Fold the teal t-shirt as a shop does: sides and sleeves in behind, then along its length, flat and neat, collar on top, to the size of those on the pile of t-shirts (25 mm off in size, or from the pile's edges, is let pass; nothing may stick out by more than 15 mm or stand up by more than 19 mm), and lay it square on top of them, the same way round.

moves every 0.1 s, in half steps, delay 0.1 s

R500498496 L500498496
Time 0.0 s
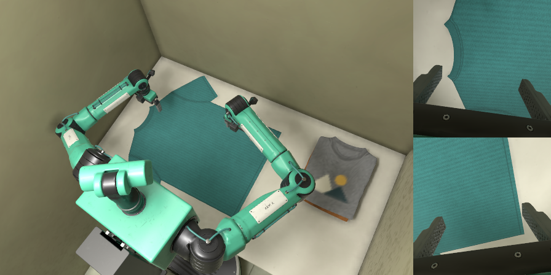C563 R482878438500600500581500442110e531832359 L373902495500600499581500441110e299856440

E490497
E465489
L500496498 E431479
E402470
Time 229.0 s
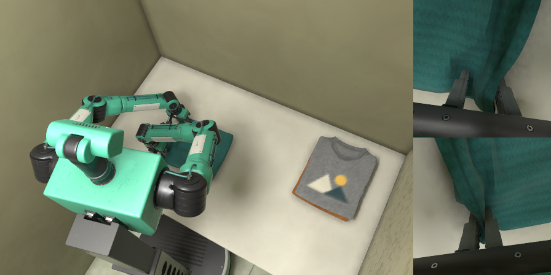C563 R385943443522597490588475459008e450846421 L408946489516599493411517542035e329841457

hold
hold
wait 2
L500508494498500499490
L504508493496500495490
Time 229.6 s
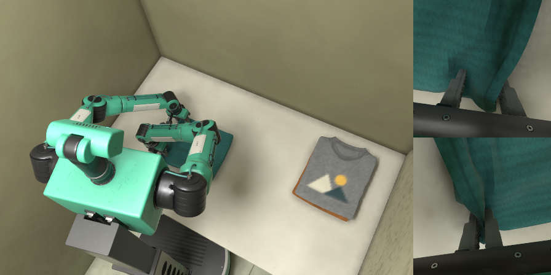C563 R385943443522597490588475459008e450846421 L408946489516599493411517542043e330841457

hold
hold
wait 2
L500508494500500500500
hold
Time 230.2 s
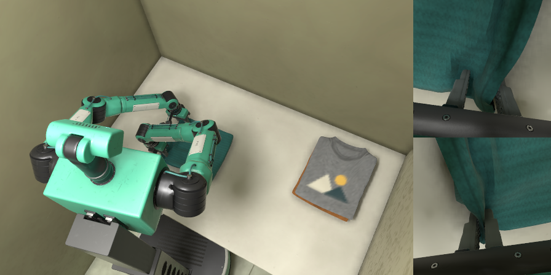C563 R385943443522597490588475459008e450846421 L408946489518598492411520541034e329842457

L500508494500500500490
L502508493497500497490
L506508492496500493500
hold
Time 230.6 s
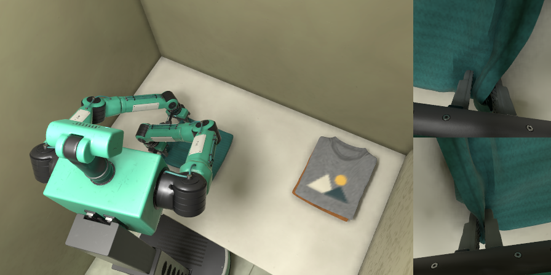C563 R385943443522597490588475459008e450846421 L409946489520598491412522541026e328842457

L502508493499500498500
hold
L501498498500500500503
hold
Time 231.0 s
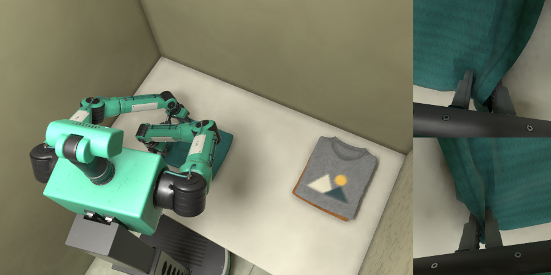C563 R385943443522597490588475459008e450846421 L409946489523597490412525541025e327843456

hold
hold
hold
L501500498500500500497
L501502498500500500490
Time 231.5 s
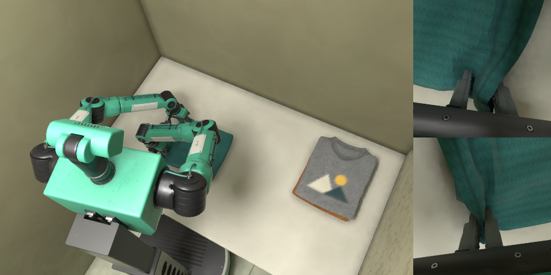C563 R385943444522597490588475459008e450846421 L409946489523597490412525541029e327843456

L507506494498500492500
L512512491493500483500
L508512492494500487500
hold
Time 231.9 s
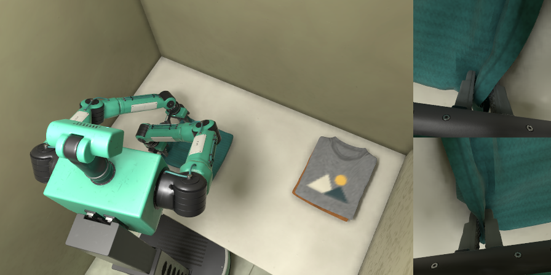C563 R385943443522597490588475459008e450846421 L410946489529595487414532540020e326845455

hold
hold
L508510492495500491490
L509510489491500482490
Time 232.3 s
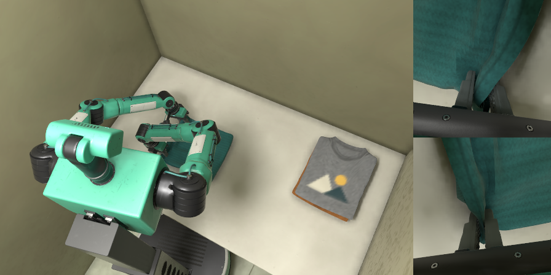C563 R385943443522597490588475459008e450846421 L410946489530594487414533540020e326845455

L506510492494500487493
L502508493499500496493
L502510491500500500495
L502510491500500500495
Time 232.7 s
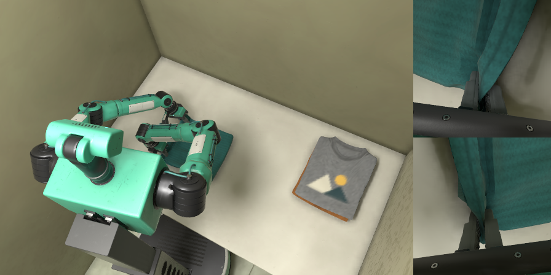C563 R385943444522597490588475459008e450846421 L411946488539591483418542538010e324847453

L500512492499502502495
L498512492499502502500
hold
hold
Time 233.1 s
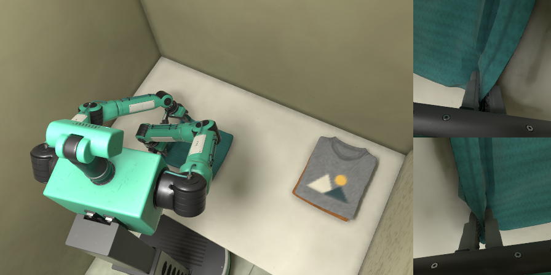C563 R385943444522597490588475459008e450846421 L412946488539590482418543539008e324848453

hold
hold
R505492496 L502498491502500508500
R511486493 L508484490506500513500
R514480490 L514472490507500517500
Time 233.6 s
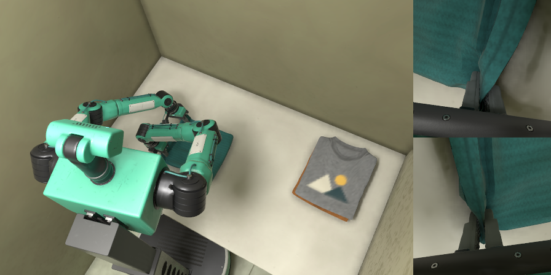C563 R385942443522597490588475459008e450845422 L412944488537592483417540539008e324847454

R517476487 L516462489507500519500
R521472486 L520456490506500513500e518464522
R523468485501500502500 L522454490504500507500
R527466484 L524454487504500505500
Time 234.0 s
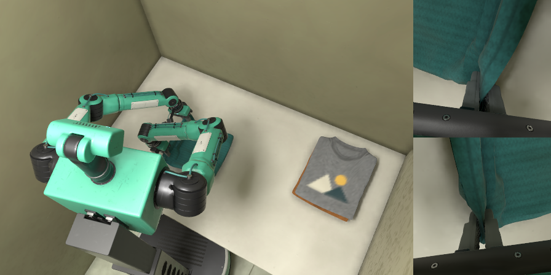C563 R389937441522597490588476459008e456843422 L416937486527596488413529541007e326840458

R531462483 L525454487
R535460482 L527454486501500504500
R536460480e545474504 L529458486501500504500
R536458480 L531460483501500504500
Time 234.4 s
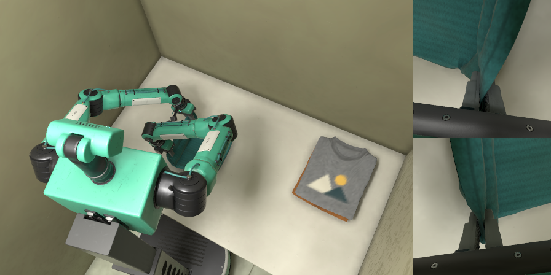C563 R396928438521597490588477459008e467839423 L421927483524597489413526541007e328835461

R536458480 L531462483501500504500
R535460482501500502500 L531468483503500503500
R535462482 L527472486
R531464485 L525478485501500502500
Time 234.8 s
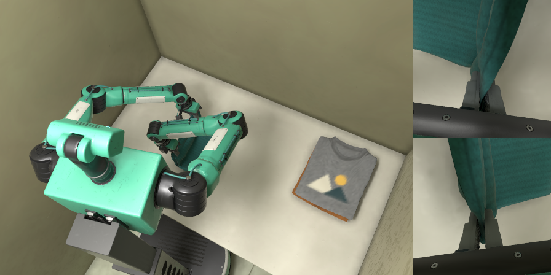C563 R404919434520598491588478459008e477834423 L428919481521597491412523541007e333831463

R525470487 L521482486
R514484490 L511488493
R503494497
hold
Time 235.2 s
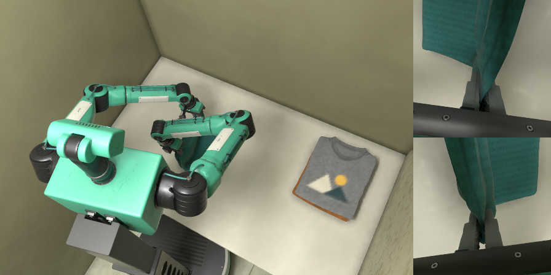C563 R409914432520598491588478459008e484831421 L432916479520597490412523541007e336830463

hold
hold
hold
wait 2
R508488492501500502500 L509488494502500501500
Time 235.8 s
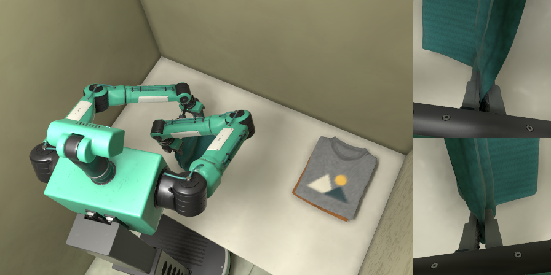C563 R409914432520597491588478459008e484830421 L432916479521597490412523541007e336830463

R517478487 L516478489e520486505
R524472487501500504500 L521472486
R524472487e531478494 L521472486501500502500
R523470485501500504500e531476494 L522470488
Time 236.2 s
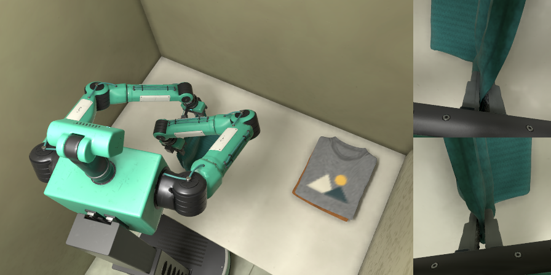C563 R413910431518598492589480458008e489828420 L435912477520598491412522542007e338827464

R523468485 L522468488
R525468485501500504500 L522468488
R525466485501500504500 L524466487501500502500
R525464485501500504500 L524464487
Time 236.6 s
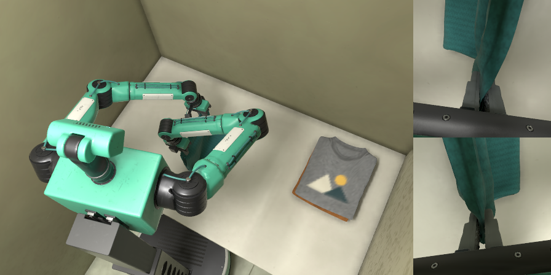C563 R418903428516599493589483458008e496823418 L441906474519598491412521542007e342825465

R524462487501500504500 L524464487
R524462487501500504500 L522464488502498501500
R524460487 L522460490
R522460488501500504500 L522458490501500502500
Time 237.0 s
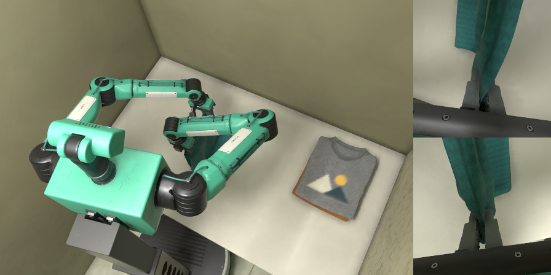C563 R424895425513599494590486458008e505819414 L446898472518598492411519541007e346821465

R520458490e533468483 L522458490e525476501
R521456492501500504500e531466483 L520456490e523474502
R520454490501500504500 L518452491
R520450490501498504500 L519448493502500501500
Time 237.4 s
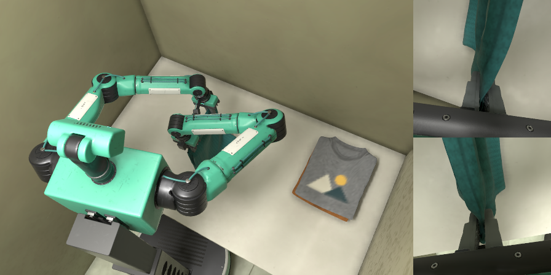C563 R429885424510599495590489458008e512812410 L451888470517598492411519541007e351816466

R521446492503498503500 L519444495
R521442492501500504500 L519444493501498502500
R521442492501498504500 L517442493
R519444495501498504500 L515446496500498500500
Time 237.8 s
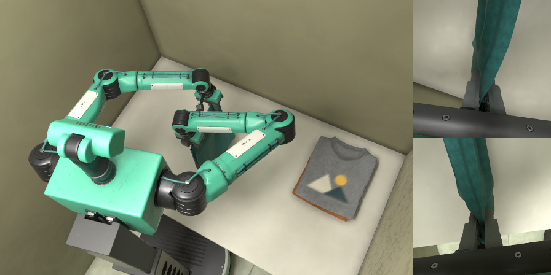C563 R435873422507600496591492459008e519806404 L456877469516598493410518541007e355810466

R517450495501498504500e523464477 L516448498500498500500
R516456498501496502500 L512456499501496502500
R514466498 L509466502
R513478501501496502500 L505476505500496500500e512484499
